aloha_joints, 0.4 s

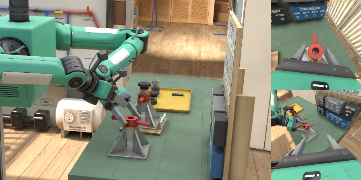R joints 34 104 -35 134 -50 33 -39, 446 -309 1134, 47 67 -58, 82 -57 0, 78. L joints 89 16 -105 126 -151 75 92, 484 -87 997, 65 -39 -66, -52 -85 -1, 72. Torso joints 665. Camera 616 -1631 1559, -7 96 -28, 100 9 3
[1.547, 0.275, -1.827, 2.200, -2.628, 1.316, 1.604, 0.65, 0.601, 1.820, -0.618, 2.335, -0.880, 0.572, -0.680, 0.71, 0.665]

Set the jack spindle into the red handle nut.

[1.625, 0.305, -1.776, 2.233, -2.510, 1.314, 1.582, 0.65, 0.590, 1.826, -0.602, 2.336, -0.869, 0.573, -0.682, 0.71, 0.662]
